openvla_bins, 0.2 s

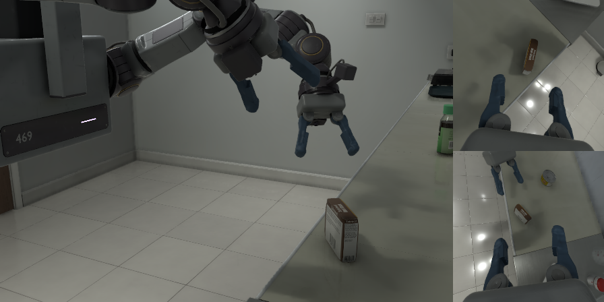R 67 -77 597, 57 60 56, 81 -31 -50, 72. L 165 -4 790, 6 93 -37, -100 3 -9, 72. Base. Camera 342, -1 -96 -26

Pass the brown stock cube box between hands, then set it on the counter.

done
